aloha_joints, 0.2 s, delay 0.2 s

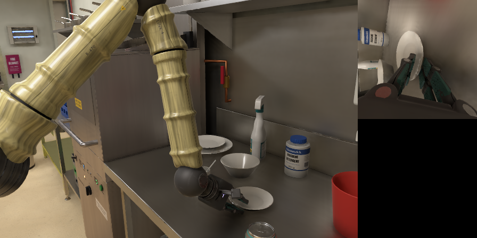R joints 146 31 -58 134 -30 54 107, 390 -745 928, 58 -52 -62, -46 42 -78, 21. Torso joints 639. Camera -425 -712 1425, 95 16 -27, 15 -99 -4
[2.557, 0.535, -1.004, 2.344, -0.518, 0.951, 1.876, 0.19, 0.639]

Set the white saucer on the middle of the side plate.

[2.557, 0.534, -1.004, 2.344, -0.519, 0.949, 1.877, 0.00, 0.639]
